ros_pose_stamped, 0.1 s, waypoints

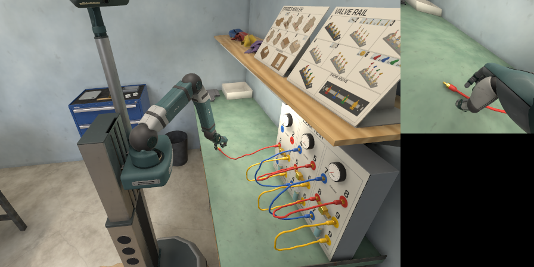R 435 434 57, -13 29 -95, 92 40 0, 22, tips 15 21 124, 15 72 126, 6 44 74. Base. Camera 264 -769 909, 3 86 -52, 100 -7 -6
pose: {position: {x: 0.4347, y: 0.4337, z: 0.0571}, orientation: {x: -0.541, y: -0.826, z: -0.086, w: 0.134}}
gripper: {position: 0.0222}
thumb: {thumb_x: 0.0152, thumb_y: 0.0209, thumb_z: 0.1241}
index: {index_x: 0.0153, index_y: 0.0725, index_z: 0.1257}
middle: {middle_x: 0.0063, middle_y: 0.0437, middle_z: 0.0738}
base: {forward: 0.0000, left: 0.0000, turn_left: 0.000}

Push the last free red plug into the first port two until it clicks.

pose: {position: {x: 0.4426, y: 0.4429, z: 0.0483}, orientation: {x: -0.539, y: -0.827, z: -0.086, w: 0.135}}
gripper: {position: 0.0150}
thumb: {thumb_x: 0.0152, thumb_y: 0.0248, thumb_z: 0.1251}
index: {index_x: 0.0153, index_y: 0.0666, index_z: 0.1256}
middle: {middle_x: 0.0060, middle_y: 0.0441, middle_z: 0.0739}
base: {forward: 0.0002, left: 0.0000, turn_left: 0.000}
